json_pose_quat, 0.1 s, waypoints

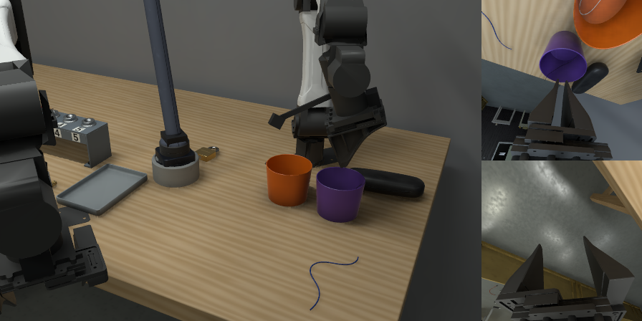R 394 -294 919, 1 3 -100, 1 100 3, 75. L 264 232 912, 22 30 -93, -81 59 0, 12. Camera 914 -289 1333, -80 39 -46, 43 90 0
{"right": {"position": [0.394, -0.294, 0.919], "rotation": [0.004, 0.006, 1.000, 0.014], "gripper": 0.075}, "left": {"position": [0.264, 0.232, 0.912], "rotation": [0.167, -0.444, 0.876, 0.087], "gripper": 0.012}}

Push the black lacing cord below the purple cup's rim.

{"left": {"position": [0.264, 0.232, 0.911], "rotation": [0.170, -0.442, 0.876, 0.088]}}
